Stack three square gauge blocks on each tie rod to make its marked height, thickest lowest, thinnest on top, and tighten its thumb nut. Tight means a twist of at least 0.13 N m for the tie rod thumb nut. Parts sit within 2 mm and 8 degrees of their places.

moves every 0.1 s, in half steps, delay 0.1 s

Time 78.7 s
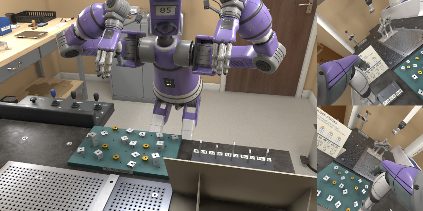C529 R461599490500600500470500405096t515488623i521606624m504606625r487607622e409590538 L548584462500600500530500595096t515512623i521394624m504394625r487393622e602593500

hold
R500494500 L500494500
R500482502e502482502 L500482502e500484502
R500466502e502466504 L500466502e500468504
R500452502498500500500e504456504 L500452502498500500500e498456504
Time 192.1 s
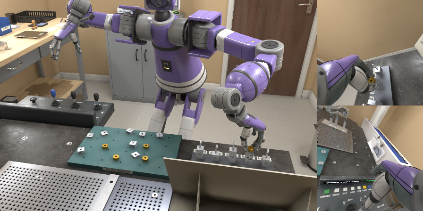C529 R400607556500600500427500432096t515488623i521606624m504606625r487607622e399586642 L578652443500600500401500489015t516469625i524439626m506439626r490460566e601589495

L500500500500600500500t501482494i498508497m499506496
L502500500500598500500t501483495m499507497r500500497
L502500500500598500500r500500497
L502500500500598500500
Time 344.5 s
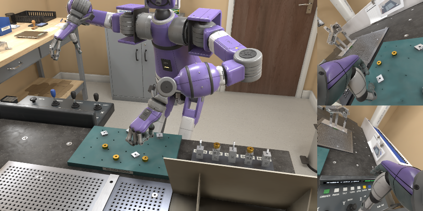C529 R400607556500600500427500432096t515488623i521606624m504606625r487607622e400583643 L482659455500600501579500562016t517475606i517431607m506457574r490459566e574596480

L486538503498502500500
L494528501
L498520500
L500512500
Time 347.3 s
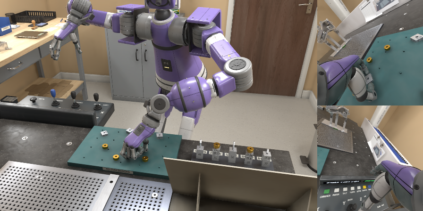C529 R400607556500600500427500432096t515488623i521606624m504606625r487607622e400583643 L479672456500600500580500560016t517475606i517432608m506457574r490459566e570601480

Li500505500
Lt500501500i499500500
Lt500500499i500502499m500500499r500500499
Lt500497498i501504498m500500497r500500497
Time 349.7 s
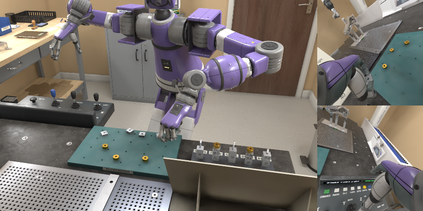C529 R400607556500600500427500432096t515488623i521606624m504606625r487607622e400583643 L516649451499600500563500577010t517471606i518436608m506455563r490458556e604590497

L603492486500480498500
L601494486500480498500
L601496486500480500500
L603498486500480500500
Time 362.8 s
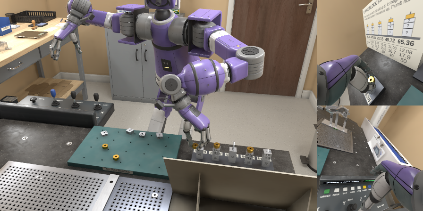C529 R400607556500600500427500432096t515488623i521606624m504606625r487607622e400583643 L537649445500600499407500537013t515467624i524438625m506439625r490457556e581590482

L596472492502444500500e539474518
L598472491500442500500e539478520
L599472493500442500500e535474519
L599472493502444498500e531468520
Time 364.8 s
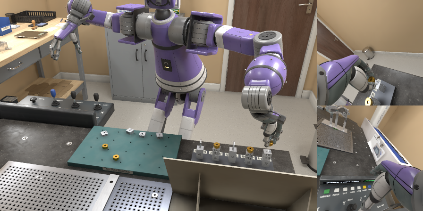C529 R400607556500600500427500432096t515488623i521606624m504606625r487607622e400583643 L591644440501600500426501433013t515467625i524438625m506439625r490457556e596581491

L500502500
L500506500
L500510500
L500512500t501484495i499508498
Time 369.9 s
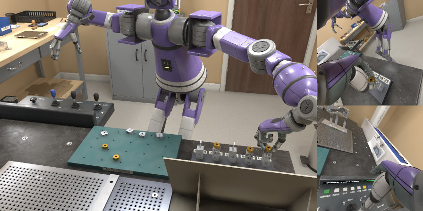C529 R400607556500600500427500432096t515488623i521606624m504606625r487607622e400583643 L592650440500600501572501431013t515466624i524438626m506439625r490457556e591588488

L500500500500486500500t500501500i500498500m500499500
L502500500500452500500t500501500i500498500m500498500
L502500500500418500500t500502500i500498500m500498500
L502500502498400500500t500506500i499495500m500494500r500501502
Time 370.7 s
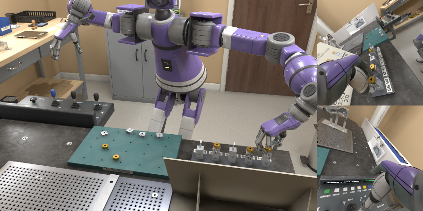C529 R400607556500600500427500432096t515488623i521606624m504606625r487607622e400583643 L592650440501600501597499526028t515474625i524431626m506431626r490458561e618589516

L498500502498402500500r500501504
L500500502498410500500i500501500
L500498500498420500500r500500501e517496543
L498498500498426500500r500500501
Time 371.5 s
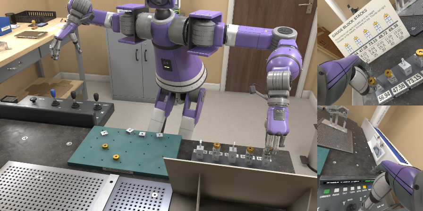C529 R400607556500600500427500432096t515488623i521606624m504606625r487607622e400583643 L591650440500600500504500600027t515474625i524432626m506432626r490460566e625590531

L500500500500404500500
L500500500500400500500
L500502498502396498500
L500502498502396498500
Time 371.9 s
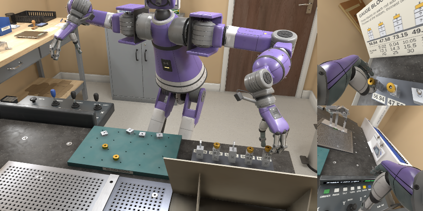C529 R400607556500600500427500432096t515488623i521606624m504606625r487607622e400583643 L591650440499600499437500578027t515474625i524432626m506432626r490460566e619588518

L500500500502396498500
L500500502502398500500e444488420
L500500502502396500500
L500500500504398499500e438488431
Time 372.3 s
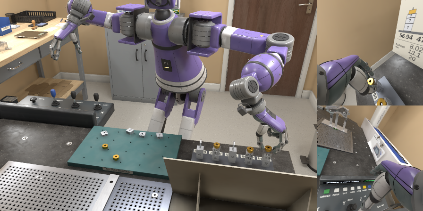C529 R400607556500600500427499432096t515488623i521606624m504606625r487607622e400582643 L591650440499600498401500512027t515474625i524432626m506432626r490460566e608586502

L498502500504396499500
L498498500502398500500
L498500502502414500500
L498500500500456500500
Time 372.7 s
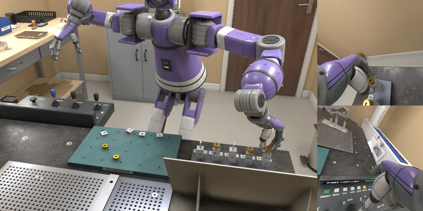C529 R400607556500600500427500432096t515488623i521606624m504606625r487607622e400582643 L591650440500600500421500439027t515474625i524432626m506432626r490460566e596586491

L498500500500488500500
hold
L500500500
Lt500495500i500506500m500505500
Lt500494500i500507500
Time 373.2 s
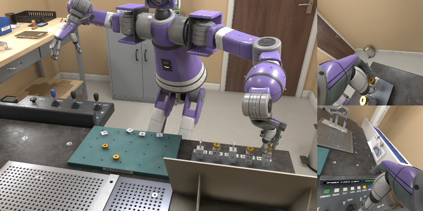C529 R400607556500600500427500432096t515488623i521606624m504606625r487607622e400582643 L591650440500600500429500430027t515474625i524432626m506432626r490460566e595587490

L500500500500502500500i500507500m500505500
L502500502500504500500t500495500i499503500m500506500
L500500502500506500500t500497500i499502499m500506500
L500500500500508500500i499504499m500501499
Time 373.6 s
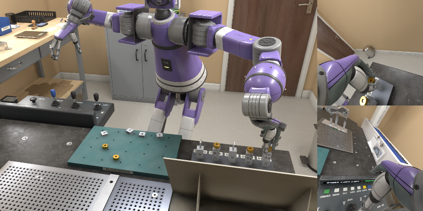C529 R400607556500600500427500432096t515488623i521606624m504606625r487607622e400582643 L591650440500600500427500432016t515469625i524438626m506438626r490460566e596586491

L500500500500522500500t500492497i499507498m500502498r500500499
L500502500500558500500t500488496i499508498m500504497r500500497
L500502500500588500500e545492537
L502500502500598500500t500488497i499508498m500505498r500500497
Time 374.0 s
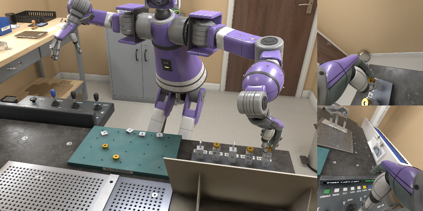C529 R400607556500600500427500432096t515488623i521606624m504606625r487607622e400582643 L591650440501600500409501458014t515468624i524440626m506438625r490460564e602586495

L502500500500600500500t501487496m500505498r500500497
L502500500500602500500t501485495i499508497m500506498
L500500500500602502500m500505498r500500497
L502500500500602502500r500499497
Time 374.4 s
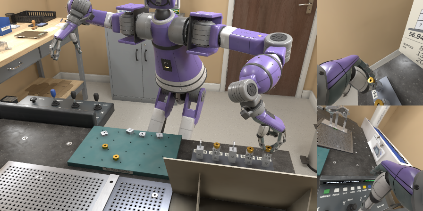C529 R400607556500600500427500432096t515488623i521606624m504606625r487607622e400583643 L591650440501600500405501533013t516468624i524441626m506439625r490460561e614587509

L502500500498602500500i498507498e548516588
L502500500498598500500r500499497
L502500498500602502500e531514577
L502500498500598502500
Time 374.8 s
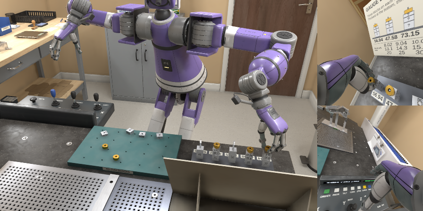C529 R400607556500600500427500432096t515488623i521606624m504606625r487607622e400583643 L591650440501600500455500589013t516468624i524440626m506439625r490458557e623590526

L502502498498594502500r500499499
L502502498498586502500e507478521
L502500498500576502500
L502500498500570502500
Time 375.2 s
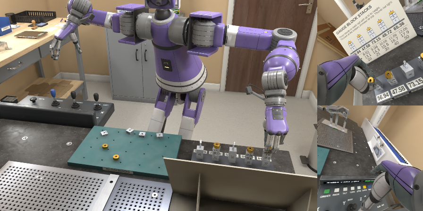C529 R400607556500600499427499432096t515488623i521606624m504606625r487607622e400582644 L591650441500600500522500598013t516468624i524440626m506439625r490457556e625587532

L502500498500574500500
L501500496500576500500
L501502496500584502500
L499500496500594502500t499485495
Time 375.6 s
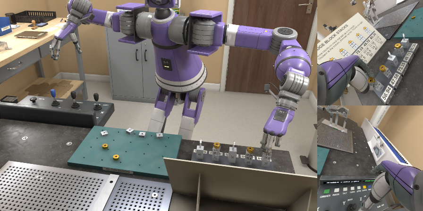C529 R400607556500600500427500432096t515488623i521606624m504606625r487607622e400582644 L592650440500600500571500570013t517468624i524440626m506439625r490457556e622588525

L499500496500598500500
L499500496500604500500
L499500496502602500500
L499500496502602500500
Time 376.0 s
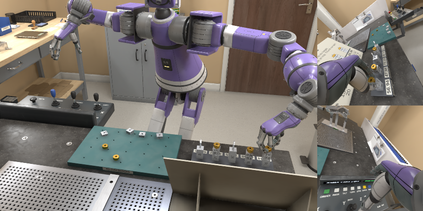C529 R400607556500600500427500432096t515488623i521606624m504606625r487607622e400582644 L592650440500600500600500503013t517468624i524440626m506439625r490457556e611587505

L497500497502602500500t497486496i498509497
L497500497502600500500
L496500499502570500500
L496500499502528498500
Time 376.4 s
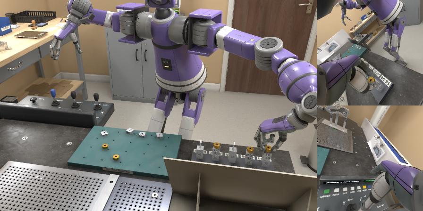C529 R400607556500600500427500432096t515488623i521606624m504606625r487607622e400582644 L592651440499600500576501435013t516467624i524439626m506439625r490457556e593589489

hold
hold
L500500498500500500500
hold
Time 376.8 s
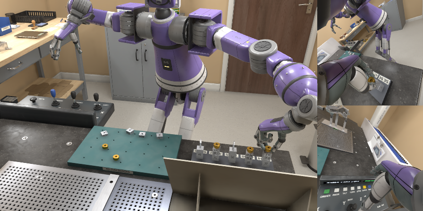C529 R400607556500600500427500432096t515488623i521606624m504606625r487607622e400582644 L592650440500600500571500430013t516467624i524439626m506439625r490457556e592589489

hold
hold
hold
L498500498t499493498i499505499m500503499
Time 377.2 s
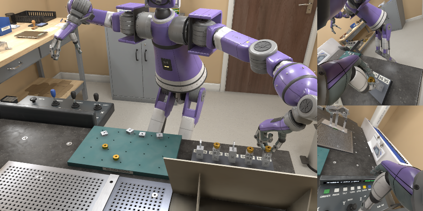C529 R400607556500600500427500432096t515488623i521606624m504606625r487607622e400582644 L592650440499600500571500430013t516467624i524439626m506438625r490457556e593589489

L496500499502498498500t501500500i500501500m500501500
L496500499502494498500t500501500i500499500m500499500
L498500498502486500500t499501500i500498500m500498500
L498500498502452500500t499501500i500497500m500497500
L500500500500416500500t499502500i499497500m500497500
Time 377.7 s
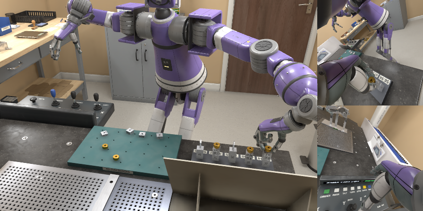C529 R400607556500600500427500432096t515488623i521606624m504606625r487607622e400582644 L591651440500600500578500437018t516469625i525437627m506437625r490457556e597588491

L502498502500402500500t499505500i499494499m500495500r500501504
L501496504500398502500t500506499i499496499m500497500r500501505
L498496502500396502500t500503499r500501506
L498498502498396502500t500501500r500501505
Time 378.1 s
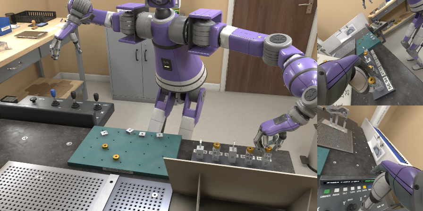C529 R400607556500600500427500432096t515488623i521606624m504606625r487607622e400582644 L592651440500600501600500506027t515474624i524432626m506432625r490458560e615587511

L500500502498396500500r500501505e553502593
L500500502500398500500
L500498502498412502500
L500496500498426500500
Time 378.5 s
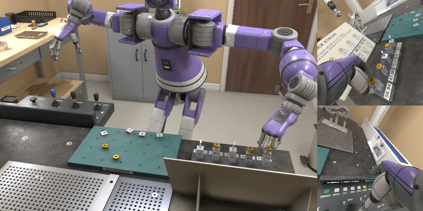C529 R400607556500600500427500432096t515488623i521606624m504606625r487607622e400582643 L592651440500600501568499574028t515475624i523432625m506432625r490460565e623585527

L498500500500432500500
L498500500498432500500e505490515
L498500500498432500500
L500500500500430500500e499520496
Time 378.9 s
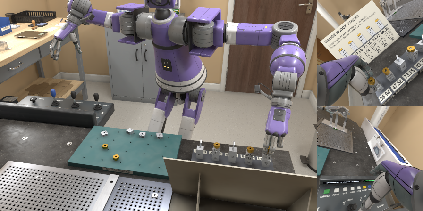C529 R400607556500600500427499432096t515488623i521606624m504606625r487607622e400582644 L591650440500600500522500597028t515475624i523432625m506432625r490459566e625582531

L500502500500416500500
L500498498498402500500e488522462
L500498498500398500500
L500498498500398498500
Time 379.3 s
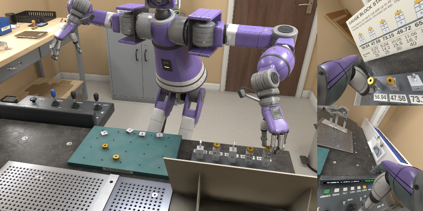C529 R400607556500600500427500432096t515488623i521606624m504606625r487607622e400583643 L591650440499600500458500591028t515475624i523432625m506432625r490459566e622587523

L500500500502396498500
L500500500502396498500
L500500500502396500500e445498418
L500500500502396500500
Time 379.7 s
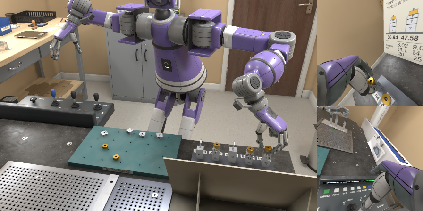C529 R400607556500600500427500432096t515488623i521606624m504606625r487607622e400582643 L591650440500600499407500536028t515475624i523432625m506432625r490459566e612587507

L500500502504396499500e440492431
L498502502504396499500
L498496500502398500500
L498500502502406500500
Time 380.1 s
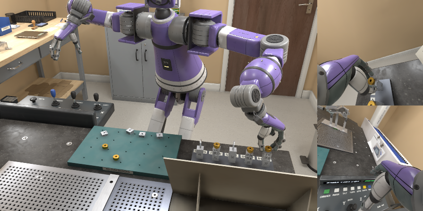C529 R400607556500600500427500432096t515488623i521606624m504606625r487607622e400582644 L591650440500600499409500459028t515475624i523432625m506432625r490459566e600587494

L498500500502444500500
L500500500502480500500
L500500500
hold
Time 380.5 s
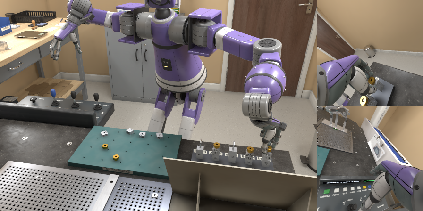C529 R400607556500600500427500432096t515488623i521606624m504606625r487607622e400582644 L591650440500600500429501429028t515475624i523432625m506432625r490459566e596588491

Lt500497500i500503500m500502500
L500500500500502500500t500495500i500505500m500505500
Lt500495500i500505500
L502500500500504500500t500495500i500505500m500505500
